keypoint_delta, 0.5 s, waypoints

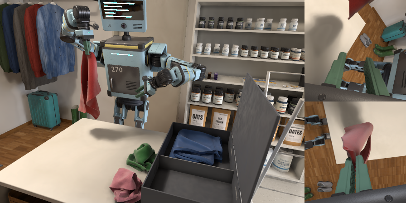R -360 144 1157, 10 99 -3, -22 -1 -98, 4. L -75 375 1145, -74 59 32, -5 -53 85, 31. Base. Camera 1467, 1 35 94, 100 -4 0

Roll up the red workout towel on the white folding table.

R500500500499500496501500505 L500500500 B500500500
